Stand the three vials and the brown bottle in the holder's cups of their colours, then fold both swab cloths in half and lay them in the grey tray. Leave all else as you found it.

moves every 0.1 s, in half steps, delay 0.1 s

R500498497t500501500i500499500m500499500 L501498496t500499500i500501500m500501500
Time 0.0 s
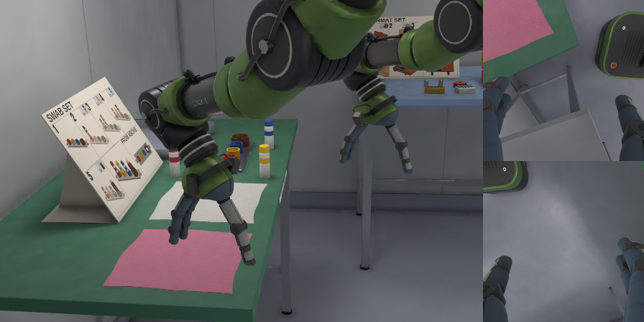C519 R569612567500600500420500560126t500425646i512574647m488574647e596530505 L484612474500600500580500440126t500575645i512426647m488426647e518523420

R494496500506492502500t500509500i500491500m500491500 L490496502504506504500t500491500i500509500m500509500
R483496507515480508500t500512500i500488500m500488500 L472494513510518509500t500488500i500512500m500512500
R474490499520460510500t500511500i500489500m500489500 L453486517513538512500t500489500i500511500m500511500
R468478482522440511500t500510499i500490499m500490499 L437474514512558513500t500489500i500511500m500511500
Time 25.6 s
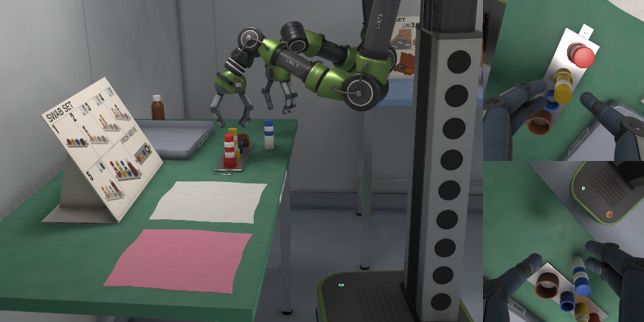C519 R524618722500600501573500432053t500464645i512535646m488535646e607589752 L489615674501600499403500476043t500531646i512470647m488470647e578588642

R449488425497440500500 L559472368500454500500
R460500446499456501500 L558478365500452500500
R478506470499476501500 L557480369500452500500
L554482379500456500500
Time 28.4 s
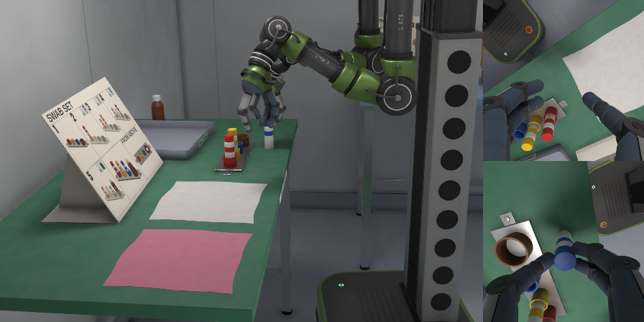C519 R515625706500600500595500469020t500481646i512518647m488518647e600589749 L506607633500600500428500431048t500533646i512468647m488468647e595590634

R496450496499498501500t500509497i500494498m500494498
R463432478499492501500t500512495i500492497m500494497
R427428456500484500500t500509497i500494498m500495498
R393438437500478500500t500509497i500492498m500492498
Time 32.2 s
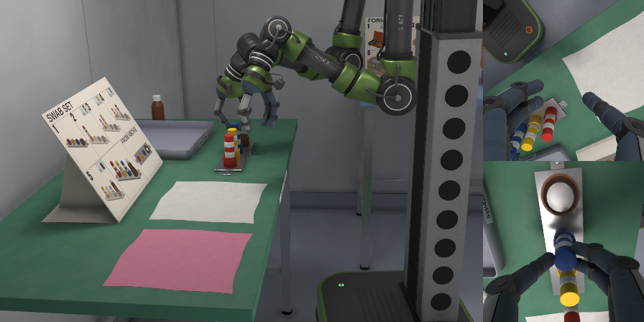C519 R489623693503600502599497486021t500481645i512519647m488519647e576587733 L506607633500600500428500431048t500533646i512468647m488468647e595590634

R498452506500502500500t500492500i500508500m500508500
R478440534497508500500t500485500i500515500m500515500
R454442566493516502500
R431460599492524503500
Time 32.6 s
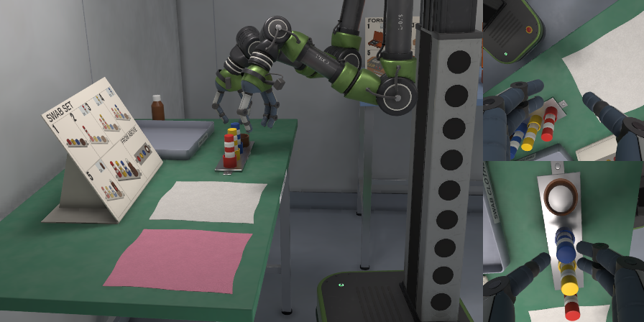C519 R488617695503600501599497485037t500473645i512527647m488526647e575587733 L506607633500600500428500431048t500533646i512468647m488468647e595590634

R419476618489530503500
R411488627488532505500i500501500
R410494631488532508500
R410496631488532508500
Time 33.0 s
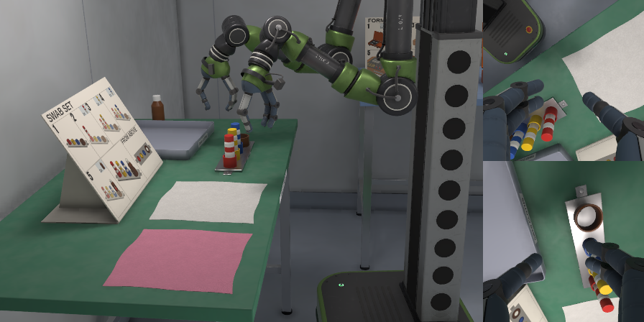C519 R475612713502600494595497469053t500465645i512535647m488535647e568585736 L506607633500600500428500431048t500533646i512468647m488468647e596590634

R411494630489534509500
R410494629489534509500
R410494629491534508500
R410496629489532509500
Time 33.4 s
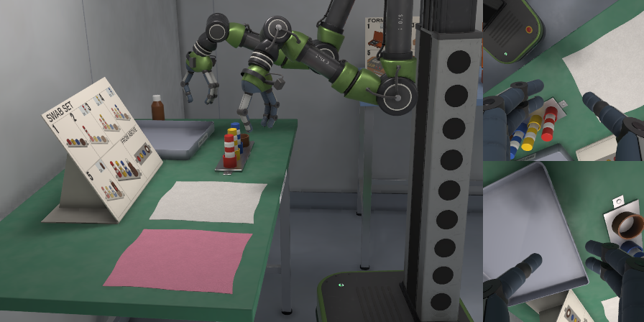C519 R459611735495599487587498451053t500464645i512535647m488535647e559583741 L506607633500600500428500431048t500533646i512468647m488468647e596590634

R410494629491532510500
R411494630492532512500
R413494628492534512500
R411494627492534512500
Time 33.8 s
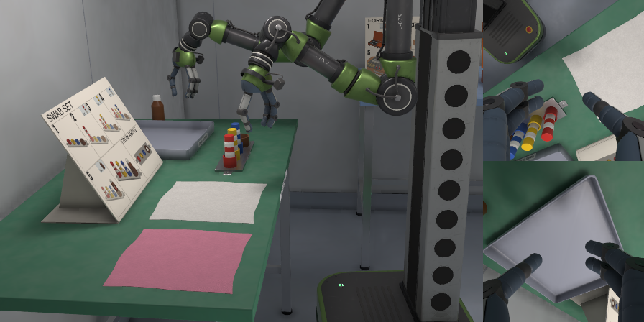C519 R441610760486597482575498434053t500464645i512535647m488535647e544575751 L506607633500600500428500431048t500533646i512468647m488468647e596590634

R411494627492534512500
R412496623494532513500
R419500615495530512500
R437510592496524510500
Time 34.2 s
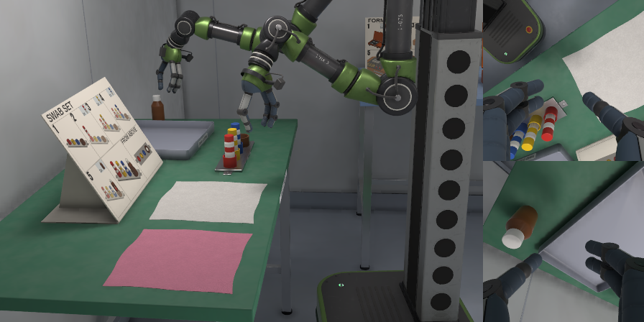C519 R425610782477595481561499420053t500464645i512535647m488535647e531564760 L506607633500600500428500431048t500533646i512468647m488468647e596590634

R456514565499516507500
R476512533500510506500
hold
R500500500
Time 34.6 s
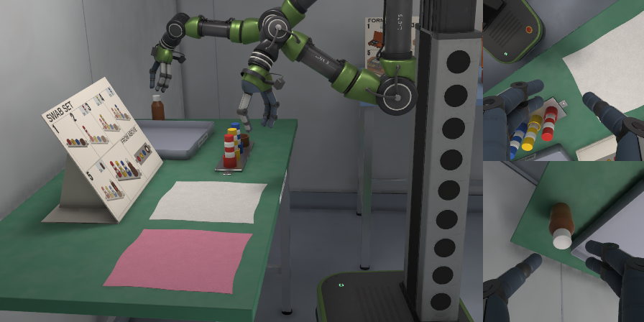C519 R417612793472594482553499415053t500464645i512535647m488535647e526557764 L506607633500600500428500431048t500533646i512468647m488468647e596590634

hold
hold
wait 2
R501498496
hold
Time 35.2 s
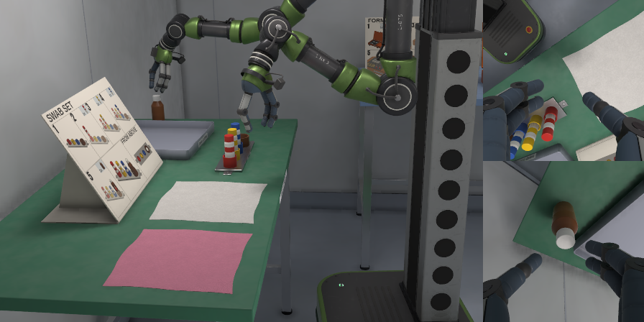C519 R417613793471594482552500415053t500464645i512535647m488535647e526557764 L506607633500600500428500431048t500533646i512468647m488468647e596590634

hold
hold
hold
R504510501t500505500i500495500m500495500
R506524500
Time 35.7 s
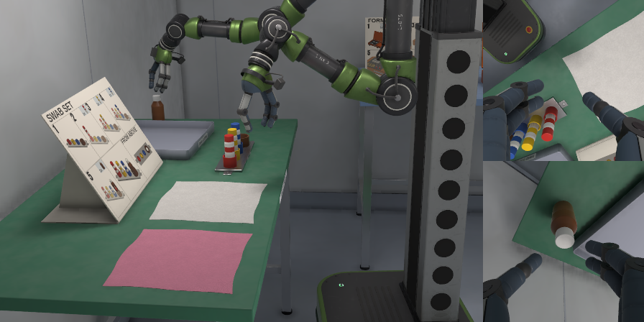C519 R417613793471594482552500415053t500465645i512535647m488535647e526557764 L506607633500600500428500431048t500533646i512468647m488468647e596590634

R506536500i500495500m500495500
R504540498t500504500i500495500m500495500
R503534500t500504500i500495500m500495500
R503526500t500504500i500494500m500495500
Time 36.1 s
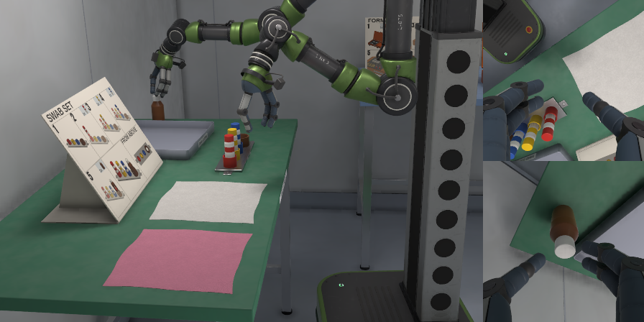C519 R417619793471594482552500415041t500470645i512529647m488529647e526557764 L506607633500600500428500431048t500533646i512468647m488468647e596590634

R503514500500500500500t500504500i500494500m500495500
Rt500504500i500494500m500495500
Rt500504500i500494500m500495500
Rt500504500i500494500m500495500
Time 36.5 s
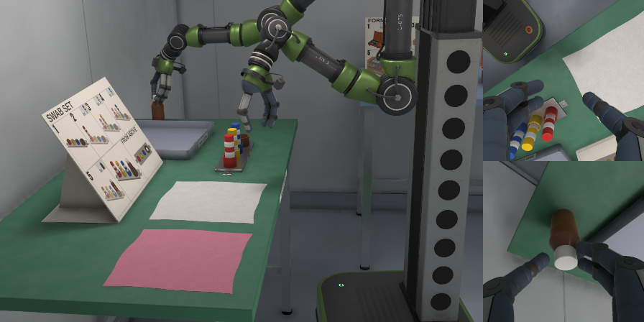C519 R417622793471594482552500415030t500475645i512522647m488523647e525556764 L506607633500600500428500431048t500533646i512468647m488468647e596590634

Rt500504501i500494500m500495500
Rt500504501i500494500m500495500
Rt500505500i500499500m500495500
R501494499t500503499i500497499m500498499
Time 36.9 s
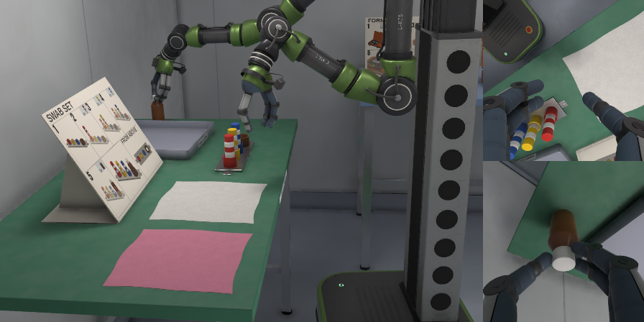C519 R417622793471594482552500415022t500479646i512517647m488518647e525556764 L506607633500600500428500431048t500533646i512468647m488468647e596590634

R503474500t500509496i500492497m500493497
R505452494t500512495i500489496m500491496
R528432471500498500500
R555428441500496500500i500489496m500491497
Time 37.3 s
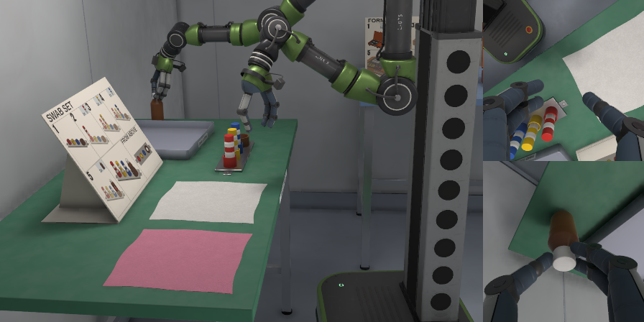C519 R417619793471594482552500415019t500480645i512517647m488518646e526557764 L506607633500600500428500431048t500533646i512468647m488468647e596590634

R584444411500494500500t500512496i500488496m500489497
R600464393500492500500t500514495i500487495m500488496
R609482383499492499500t500515494i500486494m500487495
R612488380499492499500
